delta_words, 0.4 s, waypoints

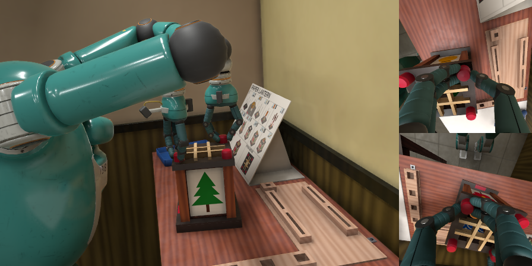R -78 298 878, -1 100 0, -38 0 93, 15, tips 0 -15 144, 12 16 146, -12 17 146. L 43 299 1002, 0 100 0, 98 0 -18, 15, tips 0 15 145, 12 -16 146, -12 -17 146. Base. Camera 506, -2 27 96, 100 9 0

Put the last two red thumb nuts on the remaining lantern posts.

R left 2 away 2 cw 56 close 14t500524488i500480491m500479491 L left 2 near 3 cw 56 close 15t500475487i500520492m500521490 B500500500
